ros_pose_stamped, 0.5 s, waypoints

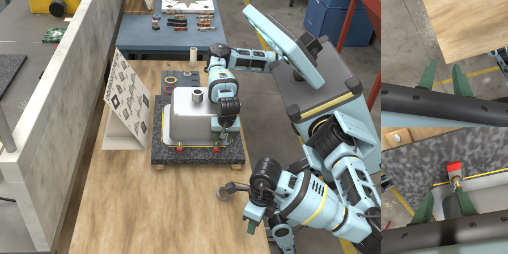R 403 -12 80, 1 -21 -98, 100 0 1, 43. L 372 486 190, 0 0 -100, -53 -85 0, 31. Base. Camera 608 1119 1076, -5 -77 -63, -100 4 3
right_pose: {position: {x: 0.4026, y: -0.0116, z: 0.0798}, orientation: {x: 0.704, y: 0.702, z: -0.073, w: 0.078}}
right_gripper: {position: 0.0426}
left_pose: {position: {x: 0.3717, y: 0.4862, z: 0.1896}, orientation: {x: 0.962, y: -0.274, z: 0.002, w: 0.001}}
left_gripper: {position: 0.0310}
base: {forward: 0.0000, left: 0.0000, turn_left: 0.000}

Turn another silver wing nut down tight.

right_pose: {position: {x: 0.3899, y: 0.0229, z: 0.0798}, orientation: {x: 0.703, y: 0.703, z: -0.075, w: 0.077}}
right_gripper: {position: 0.0415}
left_pose: {position: {x: 0.3706, y: 0.4864, z: 0.1902}, orientation: {x: 0.960, y: -0.278, z: 0.001, w: -0.002}}
base: {forward: -0.0001, left: -0.0002, turn_left: 0.000}
